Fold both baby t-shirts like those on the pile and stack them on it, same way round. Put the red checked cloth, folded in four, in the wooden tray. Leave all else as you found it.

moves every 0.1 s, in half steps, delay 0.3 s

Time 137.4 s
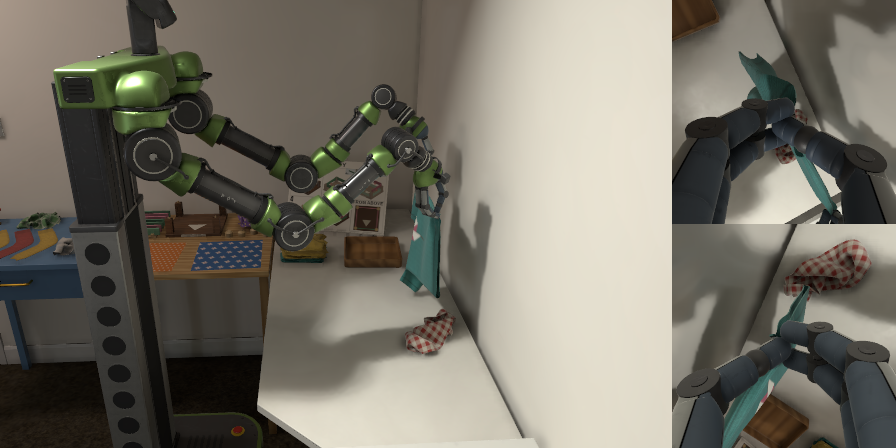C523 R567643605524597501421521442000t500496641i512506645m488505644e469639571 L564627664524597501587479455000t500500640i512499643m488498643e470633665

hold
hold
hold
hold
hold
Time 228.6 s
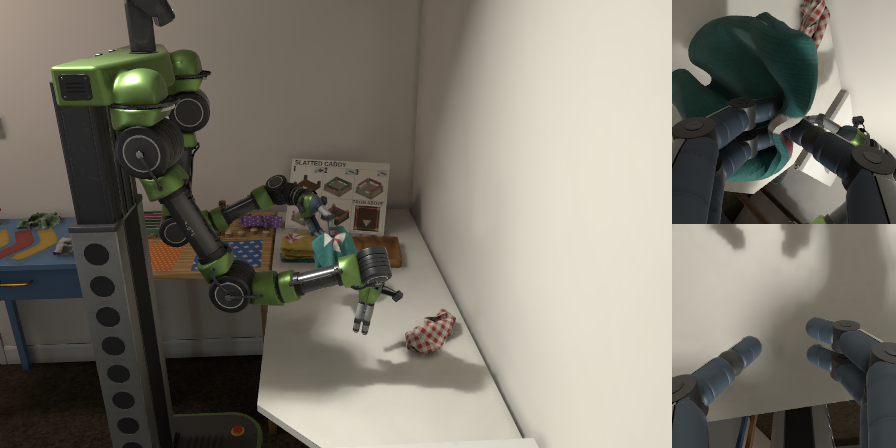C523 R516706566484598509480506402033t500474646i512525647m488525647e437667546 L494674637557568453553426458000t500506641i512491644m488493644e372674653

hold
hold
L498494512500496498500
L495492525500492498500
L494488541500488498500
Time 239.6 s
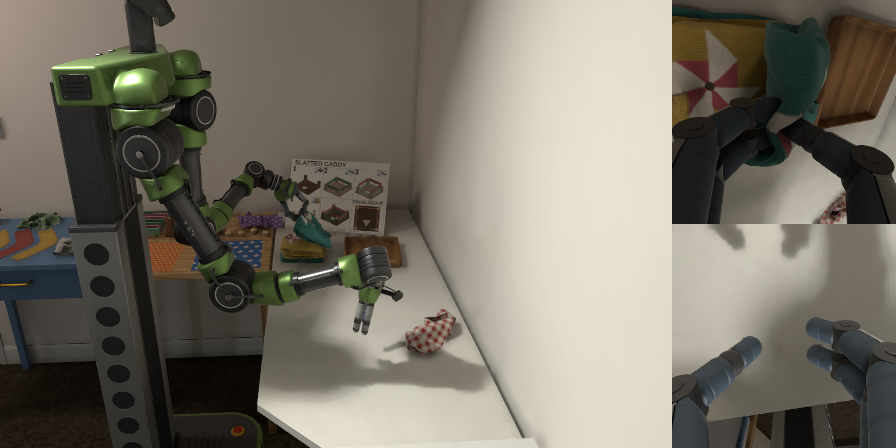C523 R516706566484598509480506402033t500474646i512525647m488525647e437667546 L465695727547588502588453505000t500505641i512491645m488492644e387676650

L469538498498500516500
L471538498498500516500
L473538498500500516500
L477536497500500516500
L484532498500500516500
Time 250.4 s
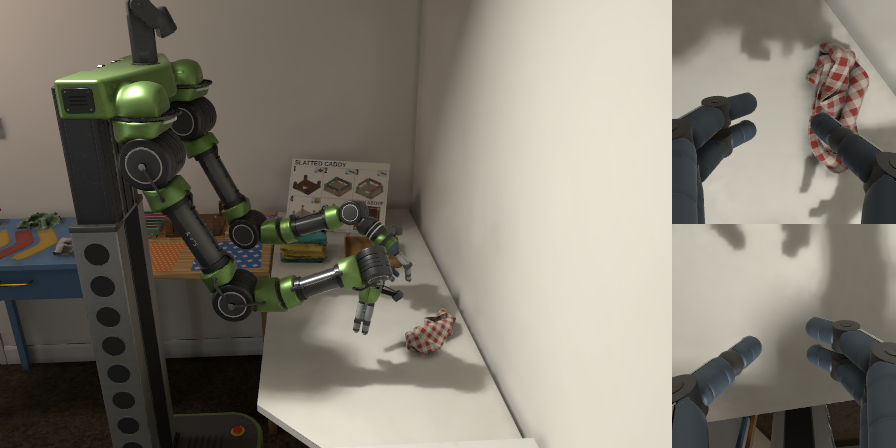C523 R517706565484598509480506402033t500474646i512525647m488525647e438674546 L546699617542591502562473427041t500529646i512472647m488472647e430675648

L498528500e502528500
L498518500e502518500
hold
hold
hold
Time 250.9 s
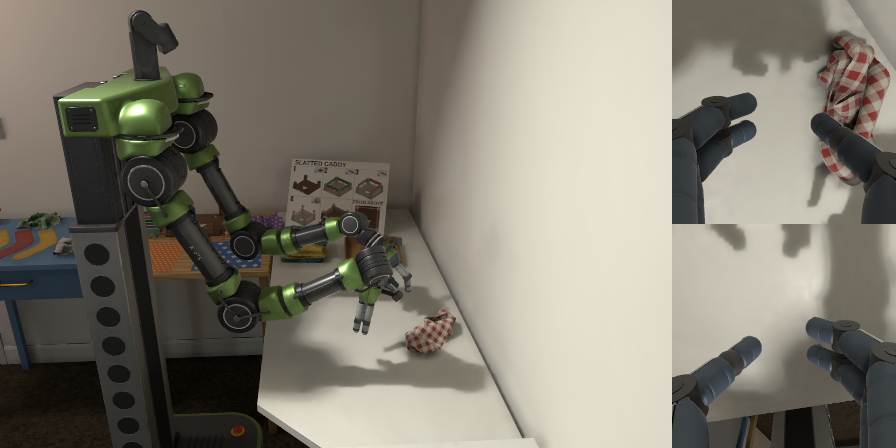C523 R517706566484598509480506402033t500474646i512525647m488525647e440682546 L546708617542591502562473427041t500529646i512472647m488472647e430683648

hold
L508500499501498504500t500497500i500502500m500502500
L518498495501498506500t500493498i500505499m500505499
L529500492500496512500t500497499i500502499m500502499
L535502489500496514500t500492498i500507499m500507499
L541504488501494518500t500500501i500501500m500501500
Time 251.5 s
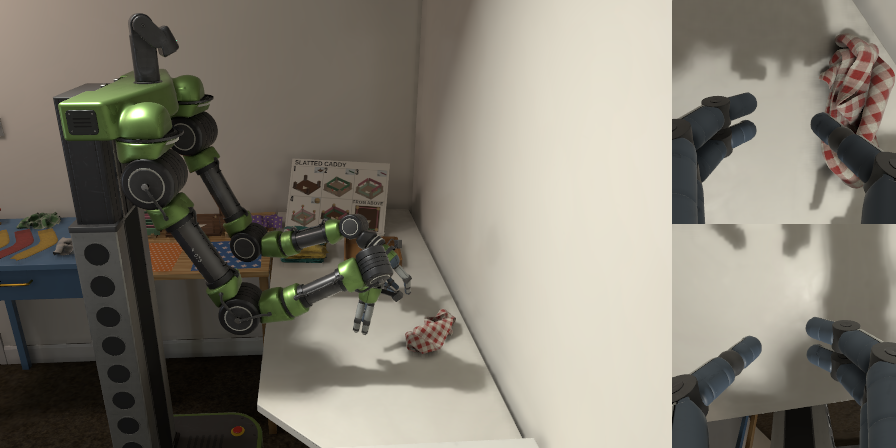C523 R516706566484598509480506402033t500474646i512525647m488525647e441683546 L546709617542591502563473427040t500529646i512472647m488472647e430684648

L543506488501494518500t500493498i500506499m500505499
L545508488501492520500t500500501i500501501m500501501
L543512488499492520500t500496499i500503500m500503500
L539514488501492520500t500490497i500508498m500509498
L535518491501494520500t500500501i500501500m500501500
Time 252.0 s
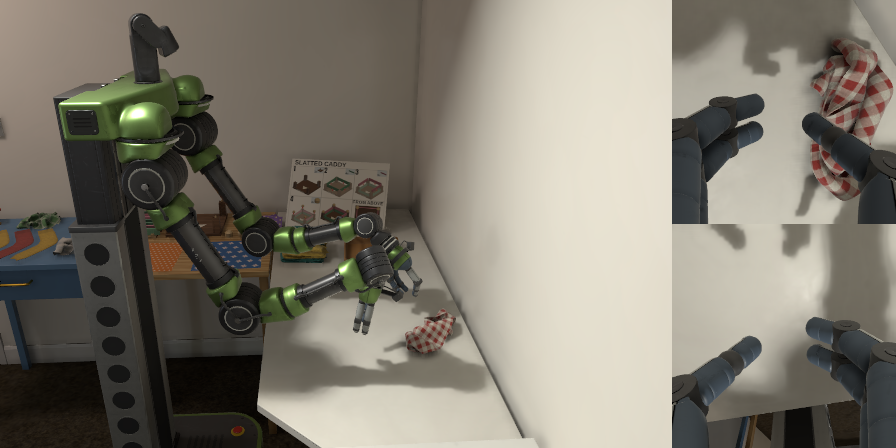C523 R517706566484598509480506402033t500474646i512525647m488525647e441683546 L554710615532595504567480429028t500522644i512477646m488477646e441678645

L529522492501496518500t500494499i500506499m500505499
L525526492500496516500t500506503i500497502m500497502
L520528495500498514500
L514524498502498512500
L508516499
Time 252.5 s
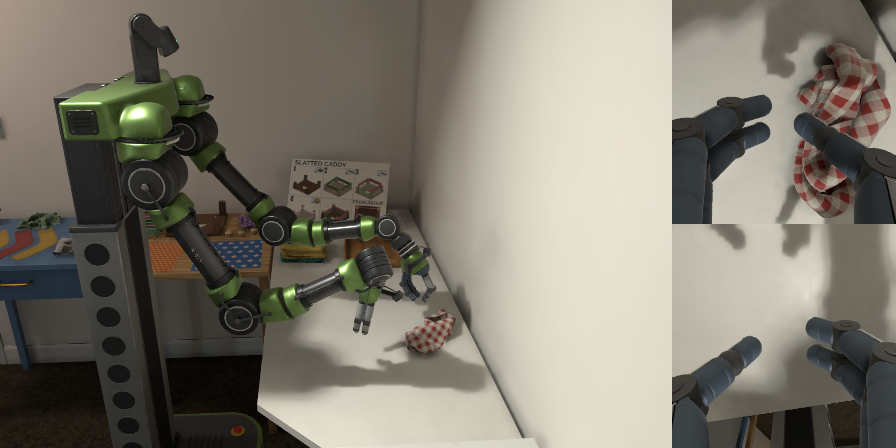C523 R517706566484598509480506402033t500474646i512525647m488525647e441683546 L562714613518598505573490432017t500517644i512482645m488482645e455667642

hold
hold
hold
hold
L498506500
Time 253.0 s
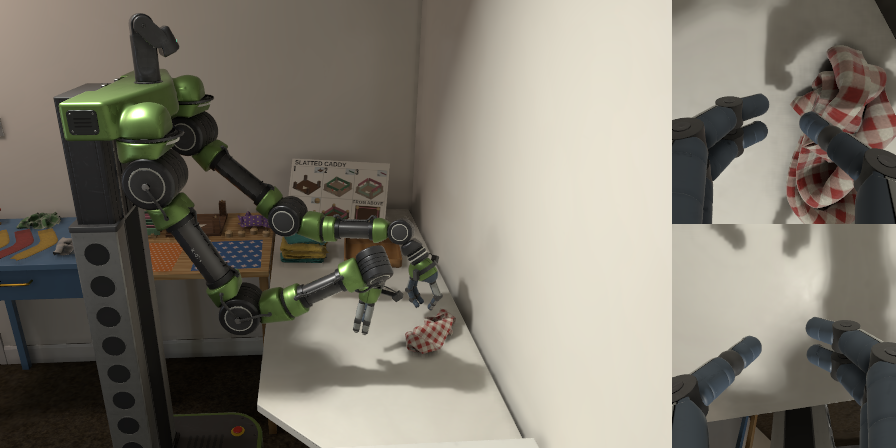C523 R517706566484598509480506402033t500474646i512525647m488525647e441683546 L565719612510599506574497433023t500521646i512480647m488481647e461659640

L500516500
L500522498
L500524498498500500500
L502526498
L502524498
L502522498
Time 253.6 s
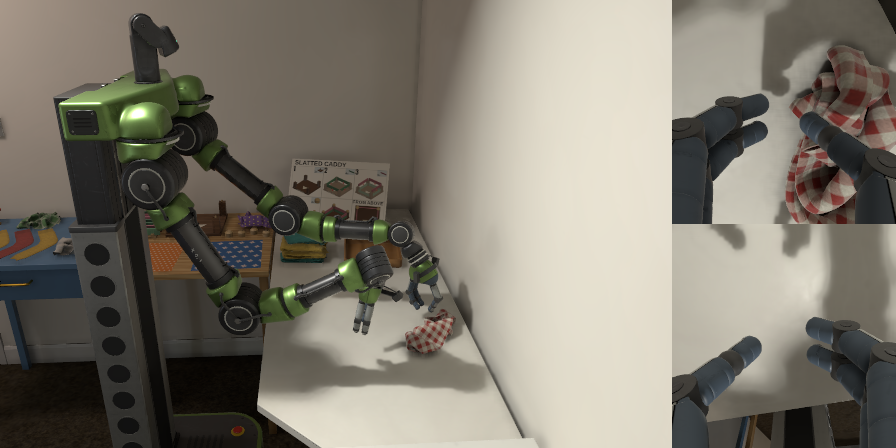C523 R516706566484598509480506402033t500474646i512525647m488525647e441683546 L565721612510599506574497433023t500521646i512480647m488480647e462658640

L500520498
L500520498
L498518500
L498512500
hold
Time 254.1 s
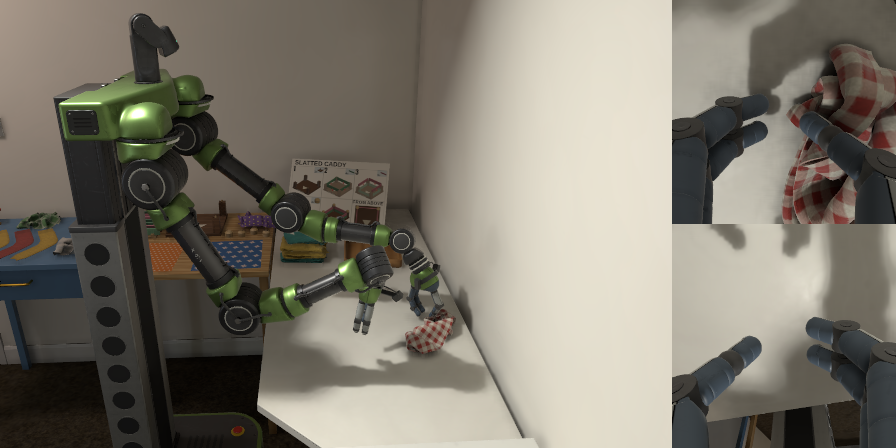C523 R517706566484598509480506402033t500474646i512525647m488525647e441683546 L566726611510599506574496433023t500521646i512480647m488480647e464656640

hold
hold
hold
hold
L496502503
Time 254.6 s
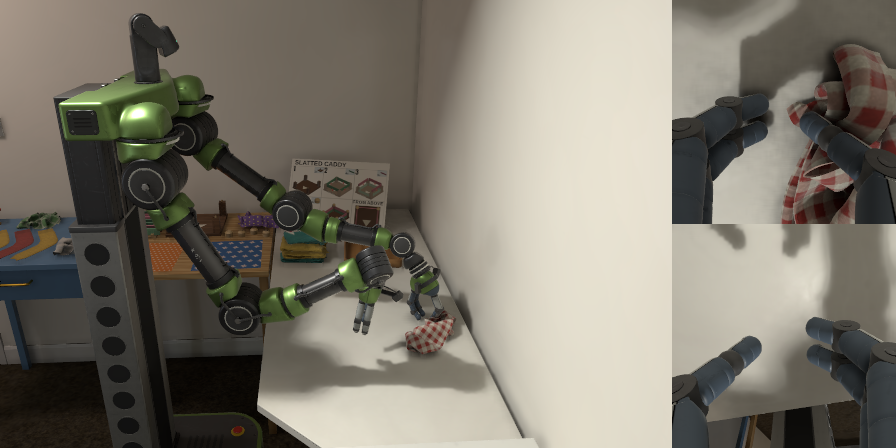C523 R516706566484598509480506402033t500474646i512525647m488525647e441683546 L566729611510599506574496433023t500521646i512480647m488480647e465654639

L498504502t500501500
L498506502
hold
L496506503
hold
Lm500499501
hold
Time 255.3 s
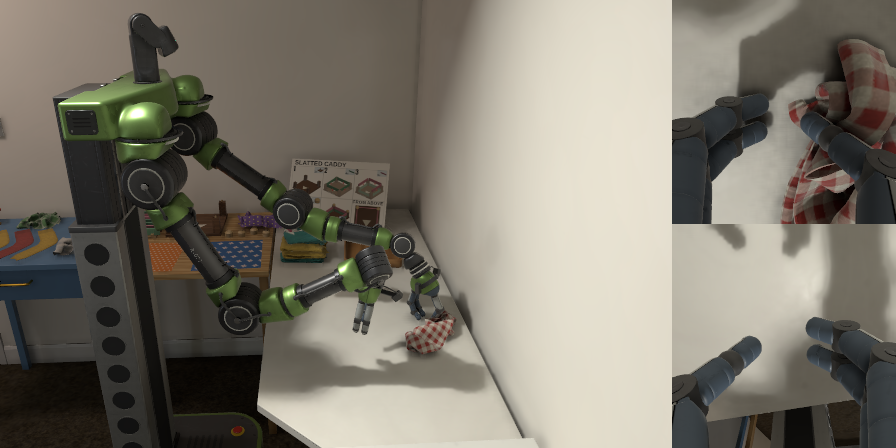C523 R516706566484598509480506402033t500474646i512525647m488525647e441683546 L566729611510599505574496433024t500521646i512480647m488480646e466653639

hold
L496504501t500498499i500502499m500500501
L498504500t500494498i500505498m500503499
L500504498t500489496i500509497m500507498
L502504498t500483493i500513495m500513496
L501502496t500484493i500513496m500513496
Lt500483492i500514495m500514495
R496498501 L499496496t500492498i500508498m500508498
L500496498t500497501i500504500m500504500
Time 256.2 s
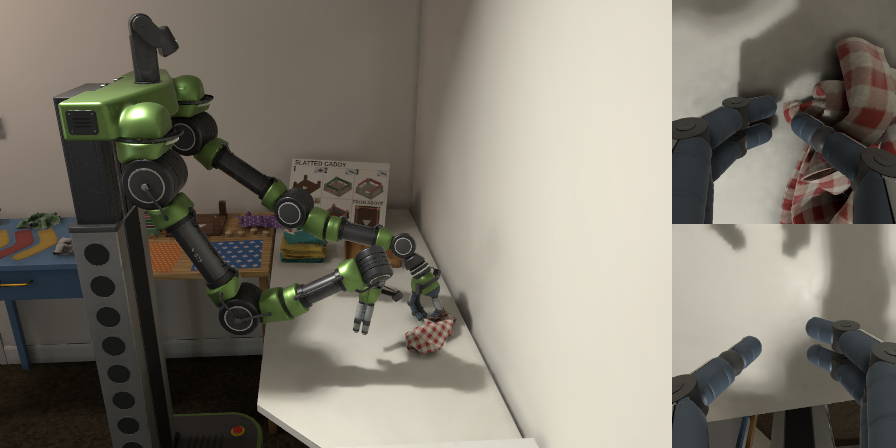C523 R516706566484598509480506402033t500474646i512525647m488525647e441683546 L567730611510599505574497433007t500511642i512488644m488486644e467652639

L502498498t500495499i500507498m500506499
L502502498i500507498
L502504498t500493497i500509497m500508498
L498506498i500507497m500506498
Lt500495498i500506498m500505499
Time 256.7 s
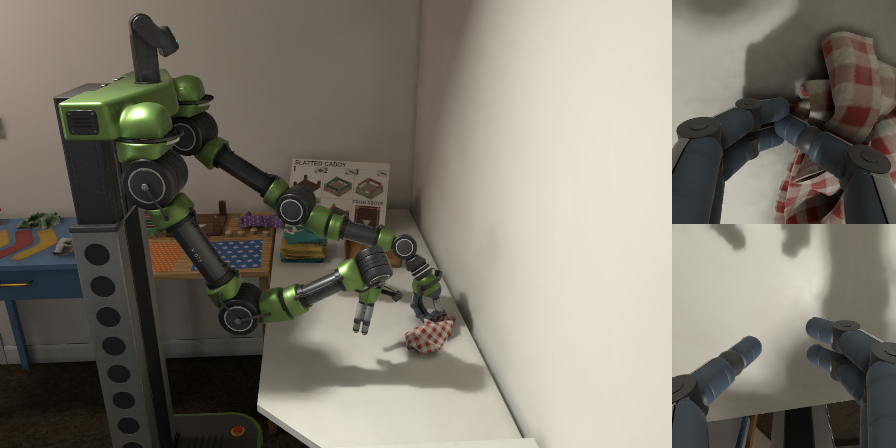C523 R516706565484598509480506402033t500474646i512525647m488525647e441683546 L568730610510599506574496433000t500502640i512495643m488495643e468649638

Lt500496499m500504499
Lt500497500i500504499m500503500
Lt500497500m500502500
Lt500498500i500503499
Lt500499500i500502499m500501501
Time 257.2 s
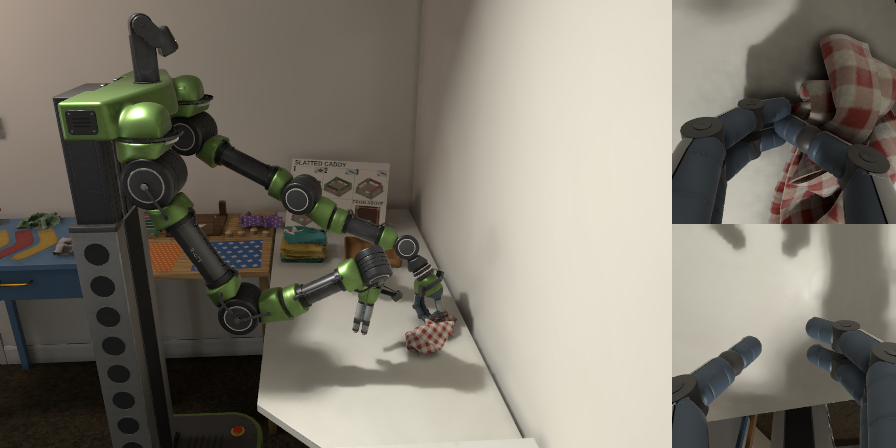C523 R516706566484598509480506402033t500474646i512525647m488525647e441683546 L569730609510599505574496433000t500502640i512496644m488496643e473641637

Lt500498500i500503499m500502501
L489506506t500490494i500510495m500508497
L485504508t500482488i500517491m500515493
L479504511i500517491m500515493
L476502514t500483490
L474502516
L472504518
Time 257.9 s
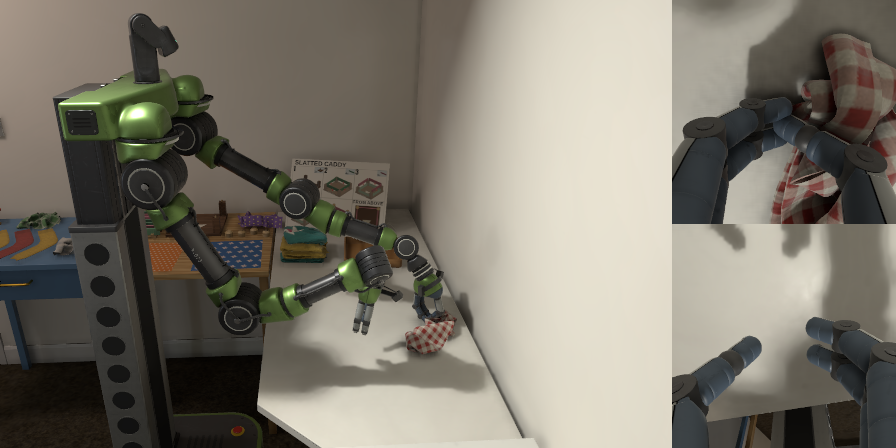C523 R516706565484598509480506402033t500474646i512525647m488525647e441683546 L568730609510599505574496433000t500500640i512498644m488498642e471644638

L474504518
L476506518i500515492
L478506515
L480506515m500513494
hold
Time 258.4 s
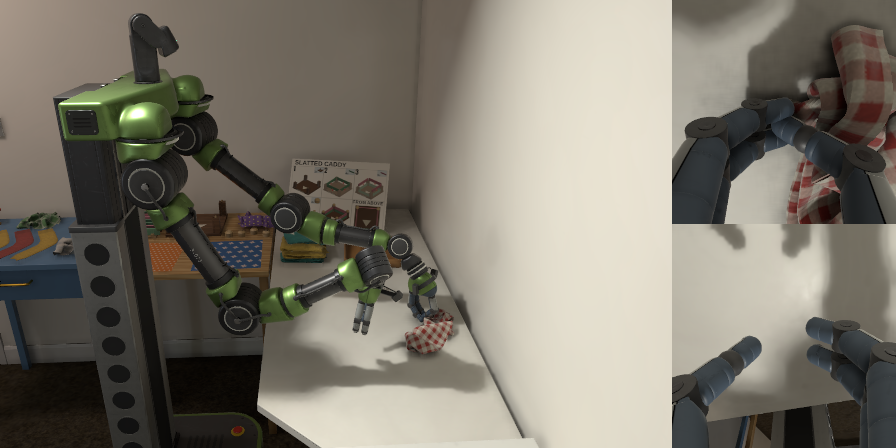C523 R516706565484598509480506402033t500474646i512525647m488525647e441683546 L564730612510599505574496433000t500500640i512498643m488499642e463657640

L500498500500500500500t500484490
hold
hold
Li500515492m500513493
hold
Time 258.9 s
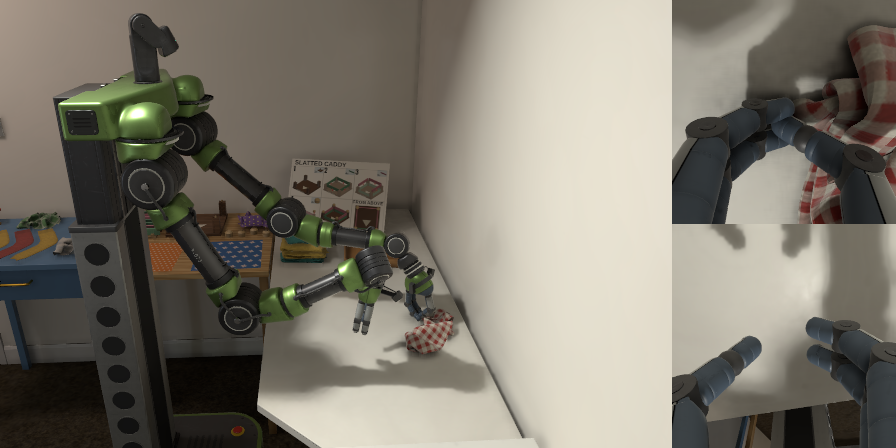C523 R516706565484598509480506402033t500474646i512525647m488525647e441683546 L563730613510599505574496433000t500500640i512499644m488499643e460661641

L498498500t500485491m500512493
L498490500t500492496i500508496m500506497
L498484500t500505503i500497501m500496502
L496478501502500500500t500512505i500491502m500491503
L496474501t500514505i500489502m500489503
L496474501m500490502
L498474500t500508501i500493501m500493501
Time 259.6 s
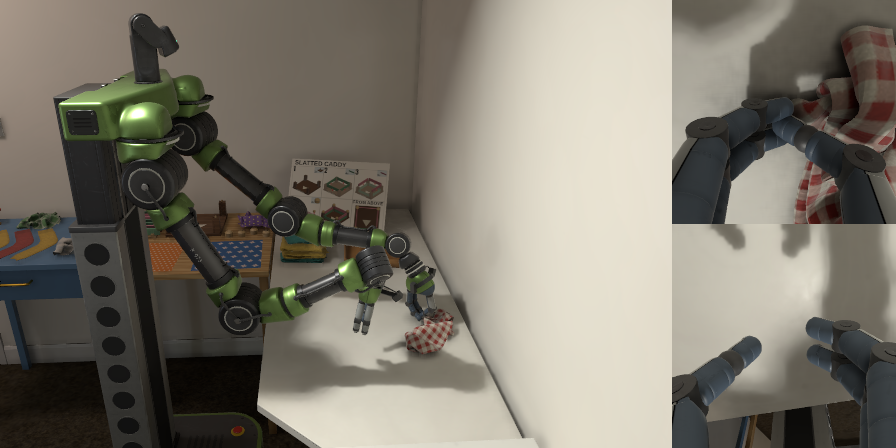C523 R516706565484598509480506402033t500474646i512525647m488525647e441683546 L563730613510599505574496433000t500501641i512497644m488497644e461660641

L498476500t500505500i500494500m500494500
L498474500t500505500i500495500m500495500
L496474501t500505500i500494500m500494500
L496474501t500505500i500495500m500494500
L496476501t500505500i500495500m500494500
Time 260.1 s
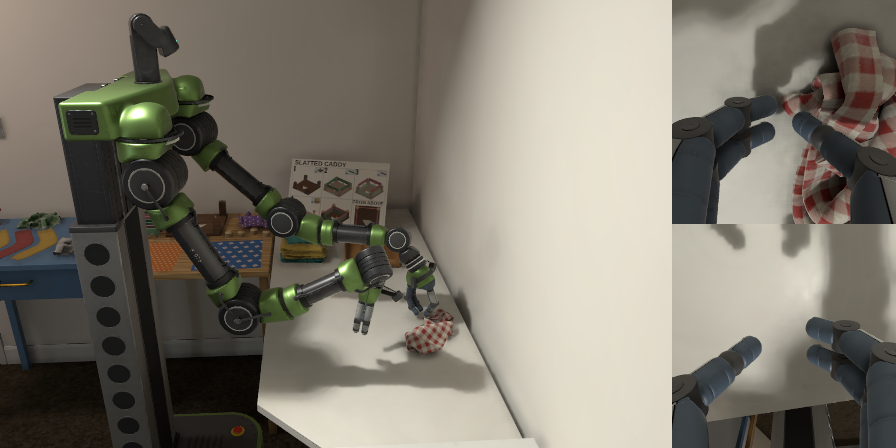C523 R516706565484598509480506402033t500474646i512525647m488525647e441683546 L563725613510599506574496433013t500516645i512486646m488486646e460661641

L498478500t500504500i500496500m500496500
L498484500
hold
hold
hold
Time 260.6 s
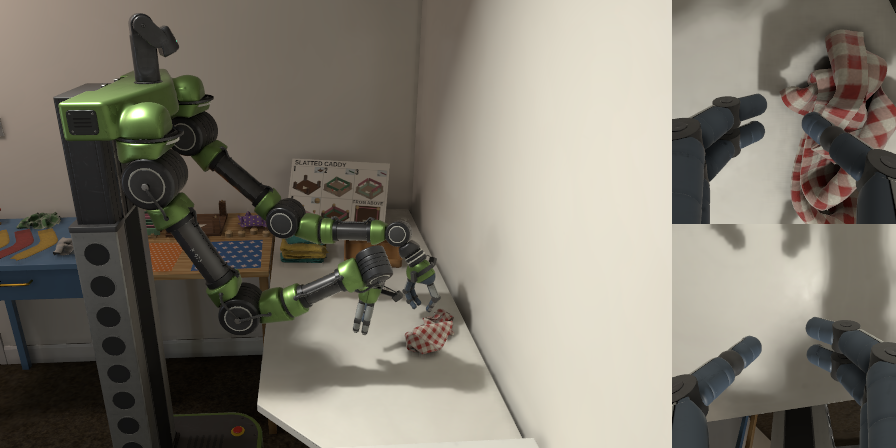C523 R516706565484598509480506402033t500474646i512525647m488525647e441683546 L563720612510599506574496433028t500523646i512478646m488478646e460661641

L498498500502506500500
L500496502506514499500t500499500
L502496502508524499500t500496499i500503500m500503500
L504496501512530498500t500499500i500502500m500502500
L506496501512534498500t500497499m500502499
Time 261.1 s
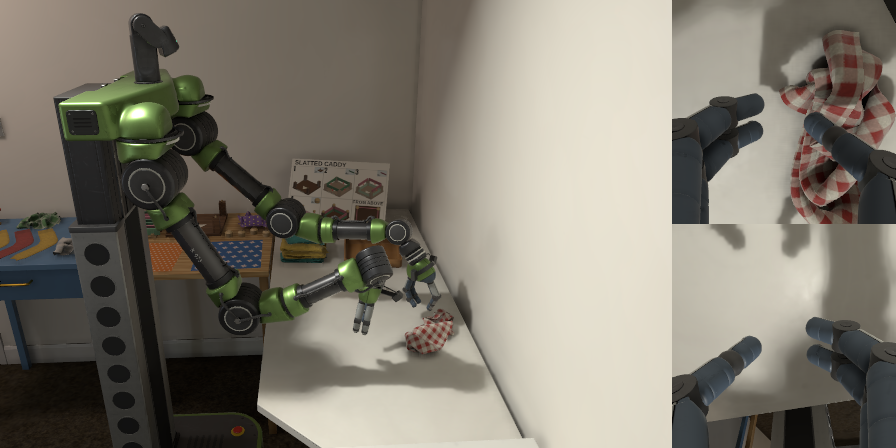C523 R516706565484598509480506402033t500474646i512525647m488525647e441683546 L563719612510599506573497432030t500524646i512477646m488477646e460661641

L507494503514538498500t500501500i500499500m500499500
L507494503514540496500t500500501i500501500m500501500
L507494503514540496500t500501500i500499500m500499500
L507494503514538498500t500497500i500503500m500502500
L505496503512536498500t500499500i500501500m500501500
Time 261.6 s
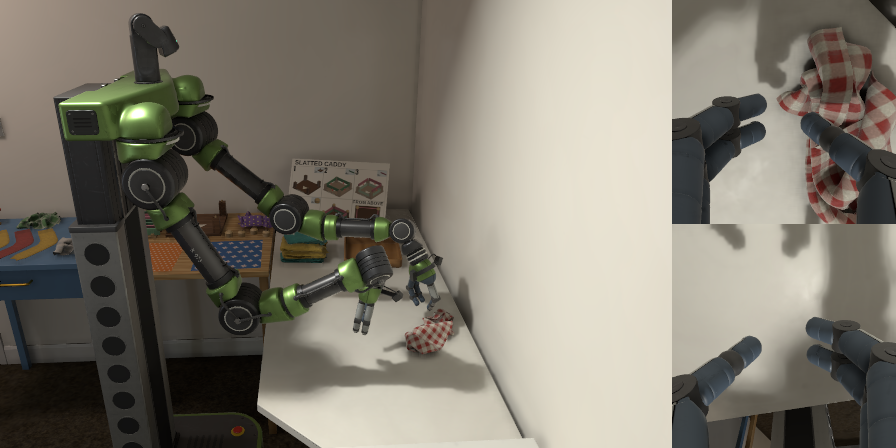C523 R516706565484598509480506402033t500474646i512525647m488525647e441683546 L565719613513598512557502418026t500522645i512478646m488479646e463658640

L502496502512532498500t500497500i500502500m500502500
L502496502510526499500t500501500i500500501m500501500
L500496502506518499500i500500501
Lt500501500
Li500500499
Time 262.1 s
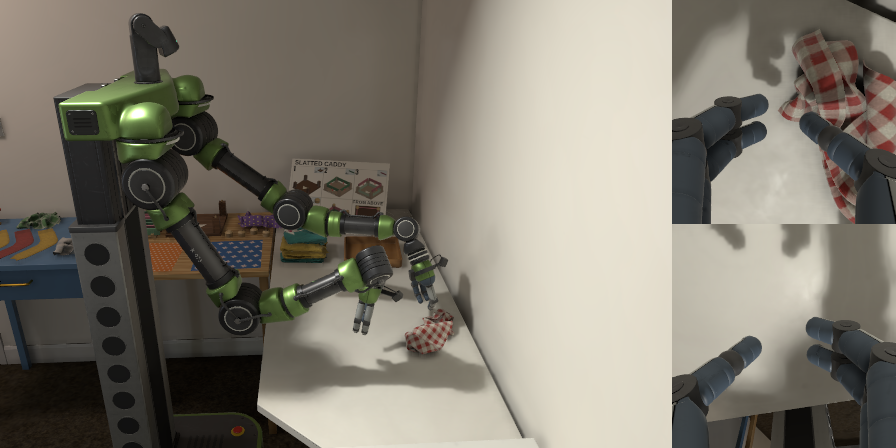C523 R516706565484598509480506402033t500474646i512525647m488525647e441683546 L567718613519597517534510407023t500520645i512480646m488480646e466654640

L496498501500500500500i500500499
L496498501
hold
R498504500 L498502500
R498516500e504516499 L498516502e506510499
R498534500e504534499 L498534502e504530499
R498548500e504550499 L496548503e504548499
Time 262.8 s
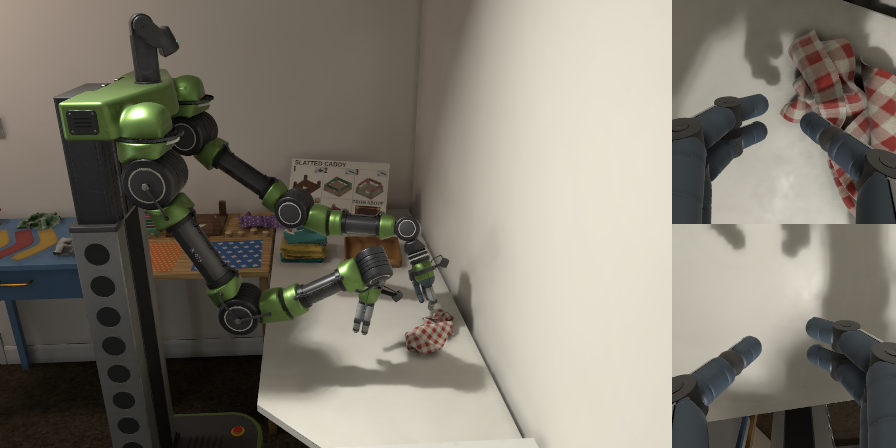C523 R516706565484598509480506402033t500474646i512525647m488525647e441683546 L567718613520596518529512405024t500521645i512480646m488480646e467652640

R498550502e504554499 L496550501e504550499
R498540502e504542499 L496540501e504540499
L496522501
hold
hold
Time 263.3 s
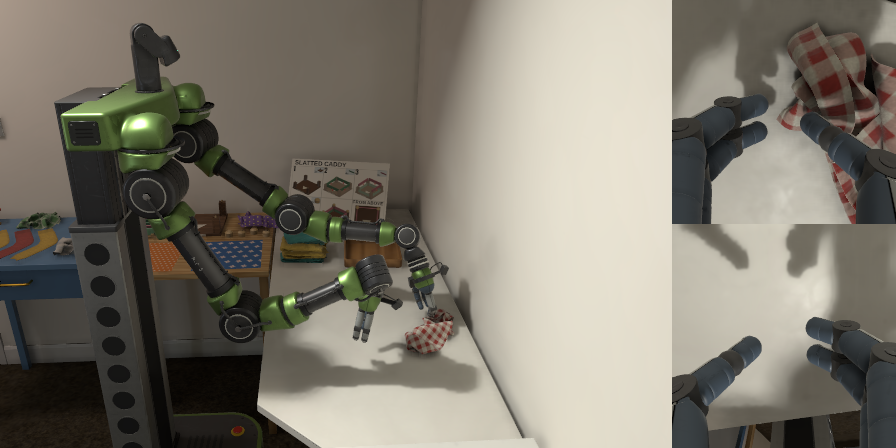C523 R516713565484598509480506402033t500474646i512525647m488525647e441690546 L567725613520596518529512405024t500521645i512480646m488480646e467659640

hold
hold
L498502502
R498500500 L498504502
L498506502
